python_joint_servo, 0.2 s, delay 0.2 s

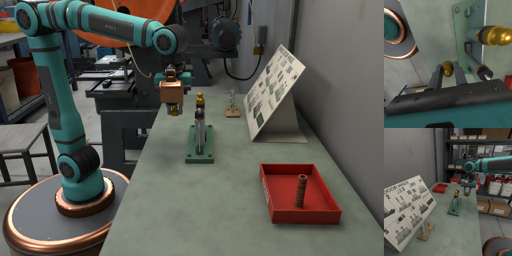R joints 23 -10 110 0 79 65, 512 -195 134, 0 0 -100, 100 3 0, 26. Camera 609 -1116 498, -4 91 -42, 100 4 -2
arm.servo_j([0.409, -0.175, 1.927, -0.001, 1.384, 1.136])
arm.gripper.move(0.026)

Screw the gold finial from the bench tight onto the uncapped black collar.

arm.servo_j([0.406, -0.093, 1.765, -0.001, 1.467, 0.356])
arm.gripper.move(0.017)
